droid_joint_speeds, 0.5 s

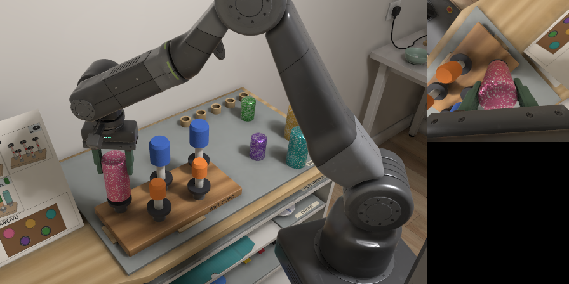R joints -61 44 77 0 59 81, 379 445 166, 0 -1 -100, 34 94 -1, 56. Torso joints 532. Base. Camera -401 497 839, 74 -27 -62, -32 -95 3

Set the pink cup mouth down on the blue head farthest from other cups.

[0.00, 0.00, 0.00, 0.00, 0.00, 0.00, 0.34, 0.000, 0.000, 0.000, 0.000]
